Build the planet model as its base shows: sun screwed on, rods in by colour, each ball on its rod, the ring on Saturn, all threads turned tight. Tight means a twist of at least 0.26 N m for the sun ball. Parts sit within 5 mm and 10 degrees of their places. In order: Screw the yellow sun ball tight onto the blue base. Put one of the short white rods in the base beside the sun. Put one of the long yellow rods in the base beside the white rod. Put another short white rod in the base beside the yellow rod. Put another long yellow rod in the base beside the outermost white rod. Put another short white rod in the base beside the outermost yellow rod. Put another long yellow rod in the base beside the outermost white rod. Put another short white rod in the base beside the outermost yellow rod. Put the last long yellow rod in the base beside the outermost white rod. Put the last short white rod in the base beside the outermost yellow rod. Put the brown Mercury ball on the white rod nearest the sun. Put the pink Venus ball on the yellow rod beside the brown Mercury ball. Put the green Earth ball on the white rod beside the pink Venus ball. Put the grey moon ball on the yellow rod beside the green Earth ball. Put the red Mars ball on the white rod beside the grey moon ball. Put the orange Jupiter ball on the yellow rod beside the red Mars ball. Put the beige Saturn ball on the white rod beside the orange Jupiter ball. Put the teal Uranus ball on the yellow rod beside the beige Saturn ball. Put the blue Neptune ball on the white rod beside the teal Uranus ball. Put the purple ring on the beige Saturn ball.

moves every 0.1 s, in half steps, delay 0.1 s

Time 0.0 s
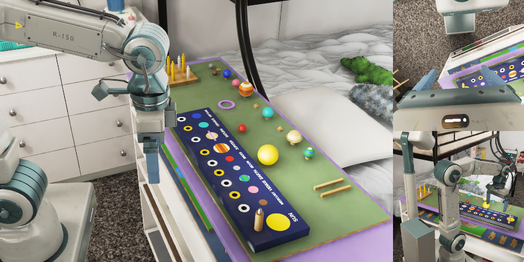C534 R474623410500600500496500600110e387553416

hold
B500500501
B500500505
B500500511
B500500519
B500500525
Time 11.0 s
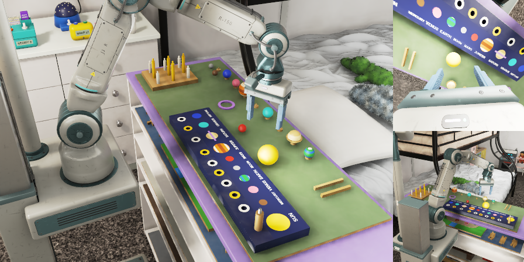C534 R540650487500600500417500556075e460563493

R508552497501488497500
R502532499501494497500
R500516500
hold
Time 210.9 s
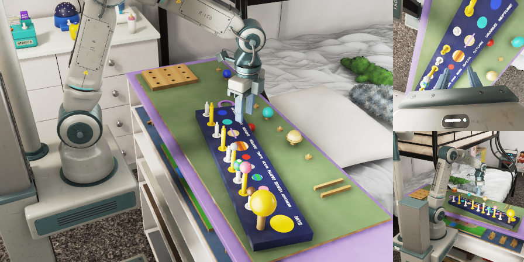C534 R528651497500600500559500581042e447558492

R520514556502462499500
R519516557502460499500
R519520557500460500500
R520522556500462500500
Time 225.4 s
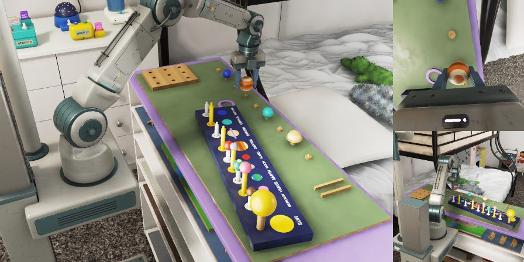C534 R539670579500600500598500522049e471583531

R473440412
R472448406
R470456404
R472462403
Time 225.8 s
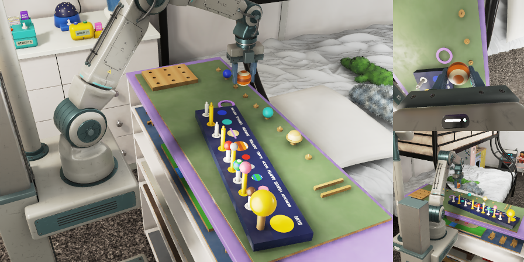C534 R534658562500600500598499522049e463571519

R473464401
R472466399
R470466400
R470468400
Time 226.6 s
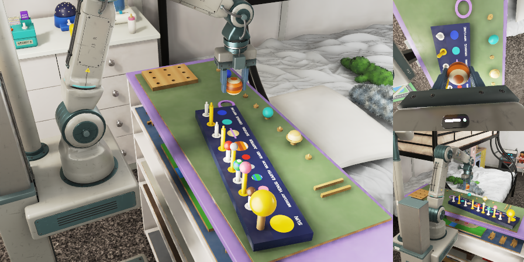C534 R522644521500600500598500522049e442557498

R470490400
R472502403
R479522425
R485536452
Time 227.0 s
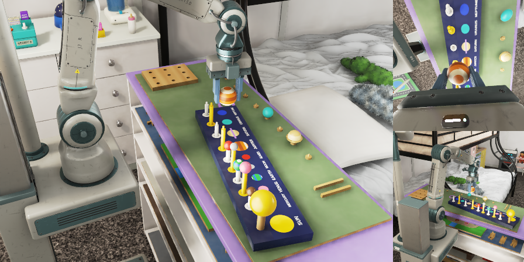C534 R515642500500600500598500522049e433554491

R495538477
R497528492
R499516498
hold
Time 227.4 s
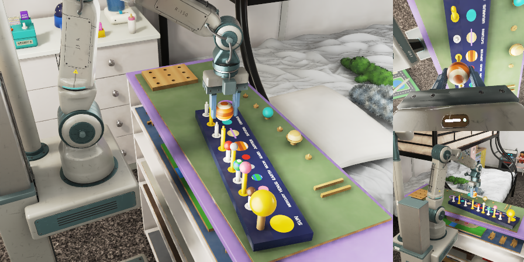C534 R514649493500600500598500522049e434554490

hold
hold
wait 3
R501508502
R501516502
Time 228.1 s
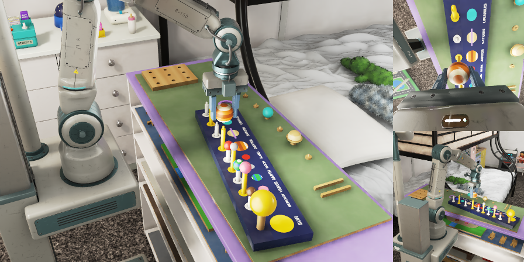C534 R513650493500600500598500522049e434554490

R500522500
R500522500
R500520500
R500514500
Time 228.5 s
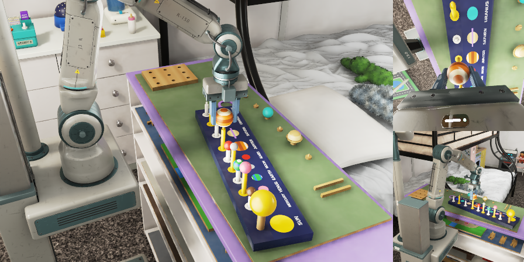C534 R514654494500600500598500522049e436555491

R500508500
hold
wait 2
R500506500
R500510500
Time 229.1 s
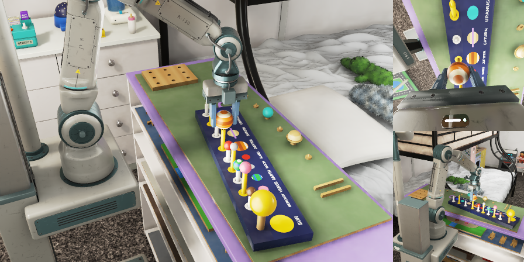C534 R514655494500600500598500522049e437555491

R500514500
R500514500
R500512500
R500510500
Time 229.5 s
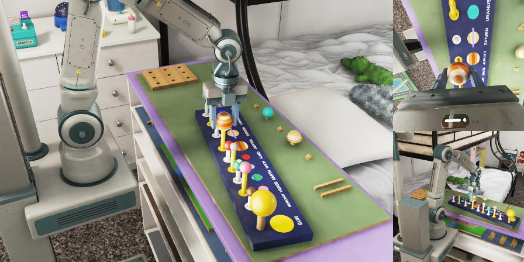C534 R514657494500600500598500522049e438555491

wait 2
R500506500
R500502500
R500500500
R500500500500500500518
hold
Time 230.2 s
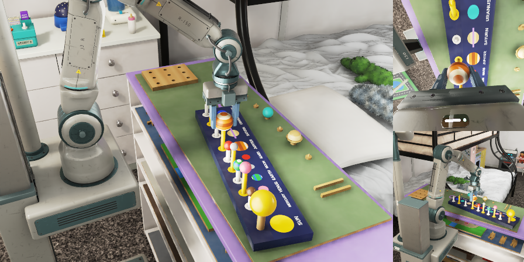C534 R514657494500600500598500522049e437555491

hold
hold
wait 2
R500488500
R502474499
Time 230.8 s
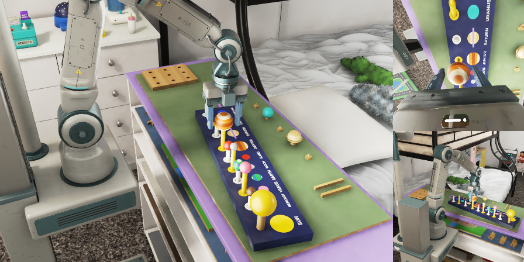C534 R514657494500600500598500522067e437555491

R508452502
R518438505
R541438511
R565454519
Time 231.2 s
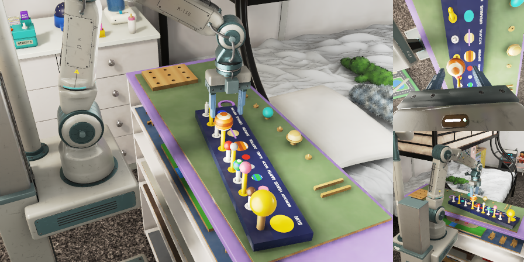C534 R516646494500600500598500522067e435554491

R589482525
R602508528500500500497
R607524528
R607530528
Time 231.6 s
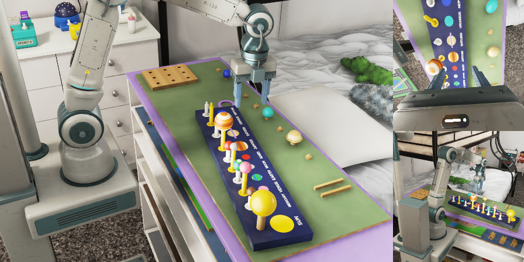C534 R535643499499600500598501521064e449558495

R604534527
R602538528
R596548525
R586560522
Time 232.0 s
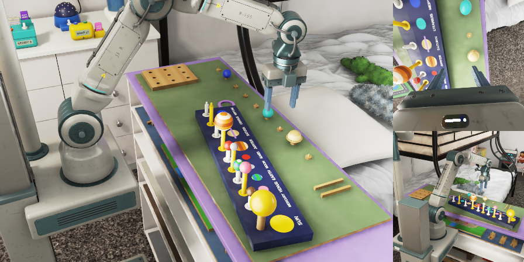C534 R556650505499600500598501522064e469569500

R563570516
R540570510
R517554503
R504534499
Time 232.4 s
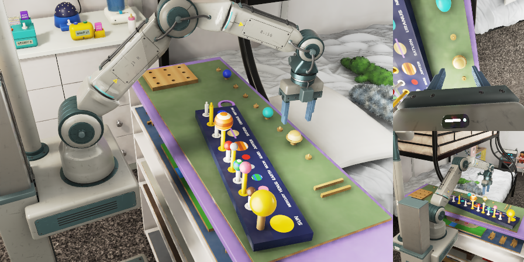C534 R568664508499600500598501522064e483581503

R500516500
R498506501
hold
hold
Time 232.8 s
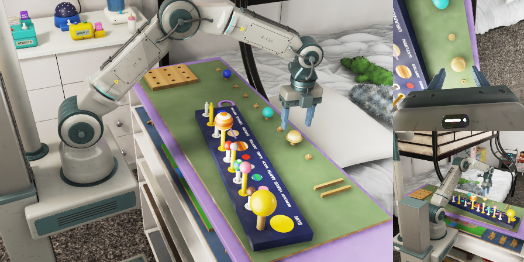C534 R568667508500600500598500522064e485583504

hold
R500510500
R500526500
R500546500
R500558500
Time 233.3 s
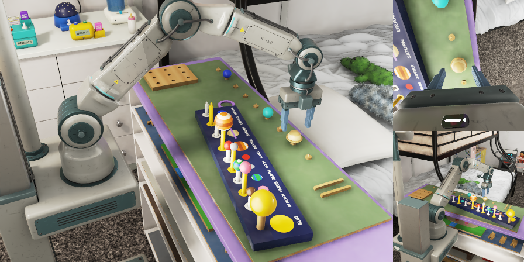C534 R568670508500600500598500522064e485583504

R497552499
R500536500
R500518500
hold
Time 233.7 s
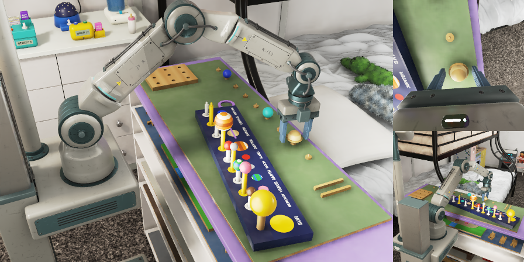C534 R568679508500600500598500522064e488586505

hold
R499498498500500500460
R500498500500500500460
R500500500500500500460
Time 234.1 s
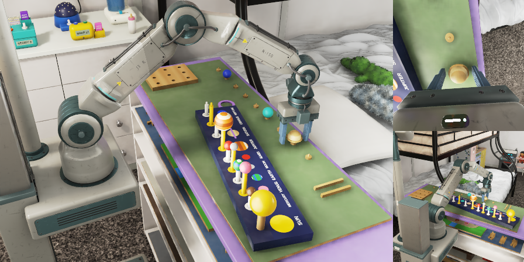C534 R568680508500600500598500522062e488587505

R500500500500500500490
R500500500500500500490
R500500500500500500490
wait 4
R500488500
R497476499
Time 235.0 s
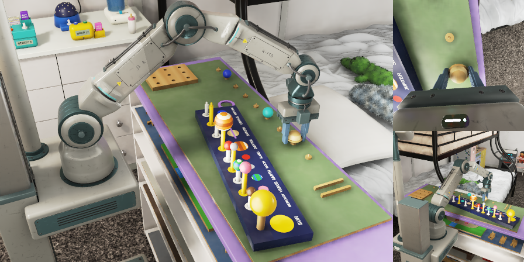C534 R568680508500600500598500522046e488587505

R490454499
R477438501
R452426503
R427428502
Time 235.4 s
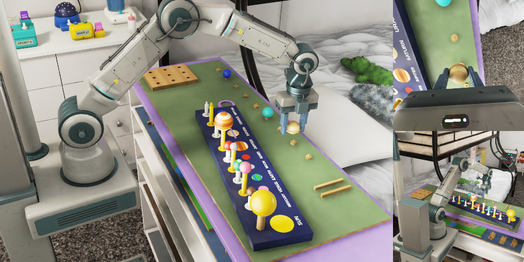C534 R565670508500600500598500522046e484582504

R411436503
R404446503
R398454502
R395460505
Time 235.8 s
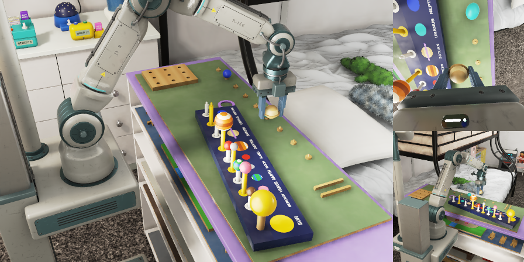C534 R546658509501600500598499522046e467568503

R392466504
R392472504
R394484503
R401498503
